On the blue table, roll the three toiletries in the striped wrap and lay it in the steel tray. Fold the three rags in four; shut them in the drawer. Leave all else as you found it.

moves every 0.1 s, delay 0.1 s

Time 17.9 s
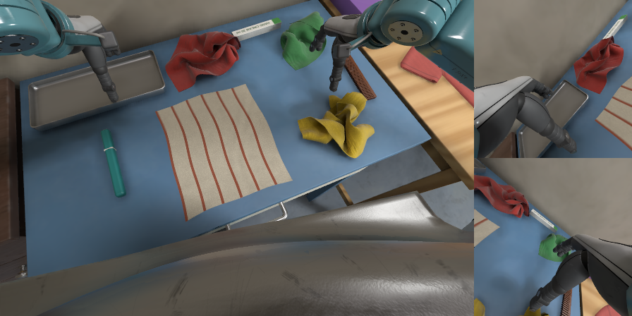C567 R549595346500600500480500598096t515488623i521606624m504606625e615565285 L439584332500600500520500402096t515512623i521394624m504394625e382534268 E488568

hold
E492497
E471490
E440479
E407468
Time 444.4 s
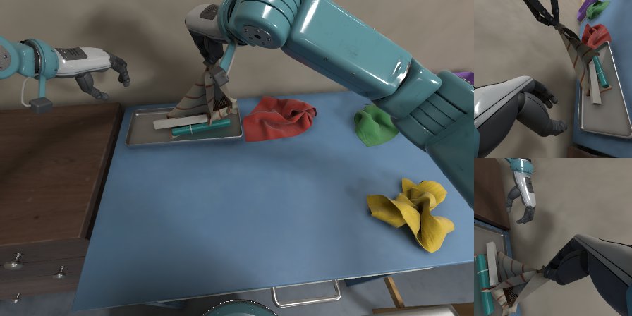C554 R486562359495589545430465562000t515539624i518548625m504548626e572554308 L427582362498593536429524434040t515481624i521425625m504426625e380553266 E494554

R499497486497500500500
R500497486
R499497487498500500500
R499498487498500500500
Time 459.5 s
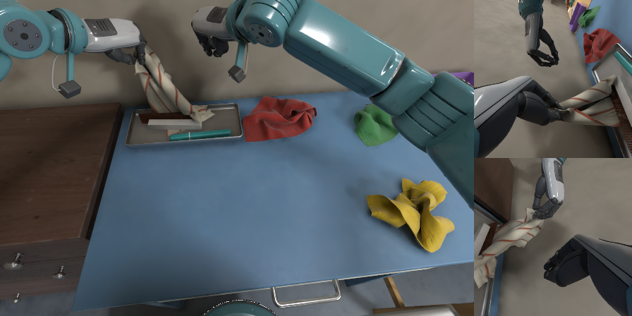C554 R487567375494584554419464546006t514535624i522555627m504557625e573554308 L445568370495581558416528454000t515460625i523450626m503452626e387553275 E494554

R516506497497500500500t500492500i499511499m500508500 L518492504
R515507498m500504500 L517493504
R515507498498500499500 L517494504
R516508497497500499500t501500500 L517495504
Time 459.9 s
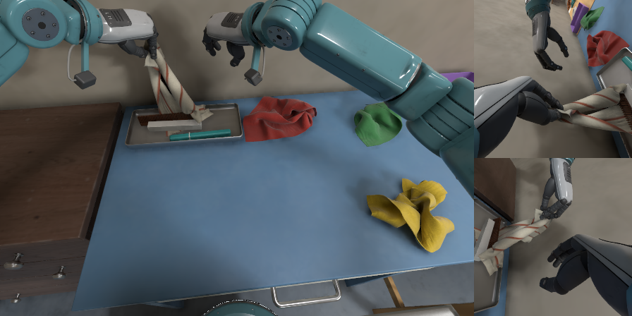C554 R494569373493586551419466547037t514520624i522573626m504572626e579556306 L452565372494581558416528454000t516460625i525451625m504455625e391552280 E494554

R516508496497500500500t501501500i499499499 L517496503
R515509496497500500500 L516497502
R515509497497500500500 L516497502
R514509497497500500500 L515497503
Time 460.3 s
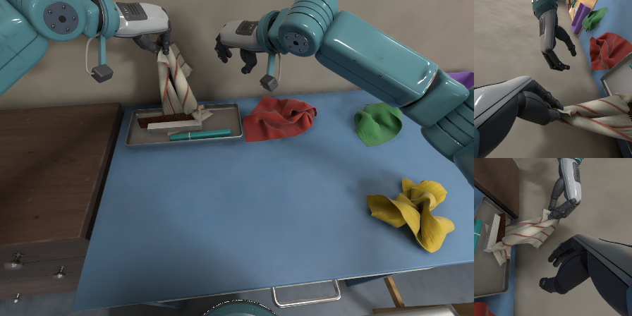C554 R500573372494588548418468548036t515521624i521572625m504572626e584557304 L460563373494581558416528454000t516460625i525451625m504455625e396551284 E494554

R513508497497500499500 L514496502
R510507497497500499500e509498497 L509494501
R508505497e508498497 L505493501501500500500
R506504497499500500500e506500497 L502492500502500500500
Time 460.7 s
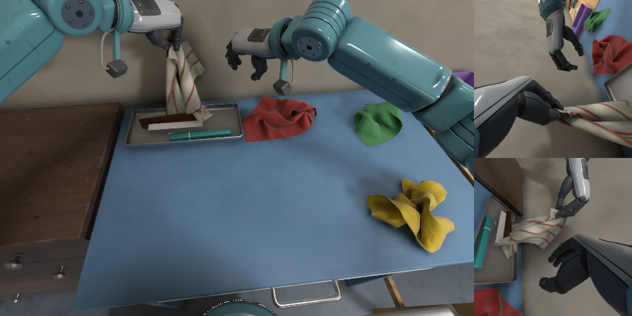C554 R506577370495590544418471549036t515521624i521572625m504572626e589557302 L465562374494581558416528454000t516460625i525451625m504455625e400551286 E494554

R505505497498500500500e505501498 L502492500
R505505498 L501492500501500500500e499494501
R505505498499500500500 L501493500501500500500
R504504498499500500500 L501493500
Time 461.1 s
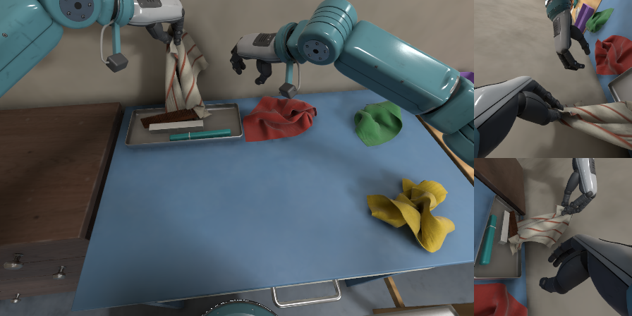C554 R508578369494590542418472550036t515521624i521572625m504572626e591557301 L466558374494580560416528454000t516460625i525451625m504455625e400549287 E494554

R503503498 L501496500501500500500
hold
hold
hold
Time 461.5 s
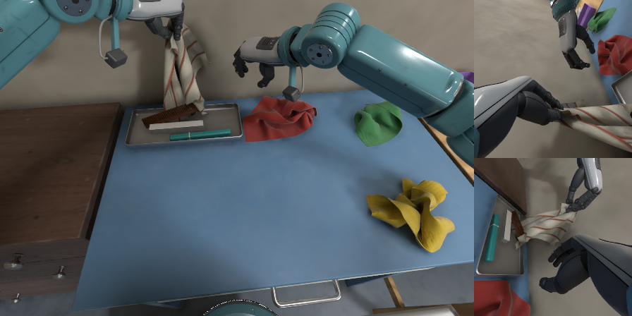C554 R510580368494591542418472550036t515521624i521572625m504572626e593558300 L466556374494579561416529455000t516460625i525451625m504455625e400548287 E494554

hold
L500500500
hold
hold
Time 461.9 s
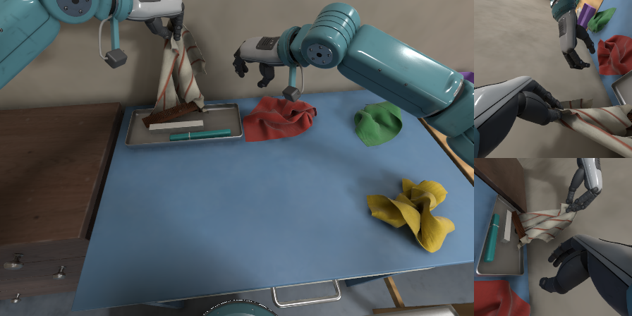C554 R510580368494591542418472550036t515521624i521572625m504572626e593558300 L466556374494579561416529455000t516460625i525451625m504455625e400548287 E494554

hold
hold
hold
hold
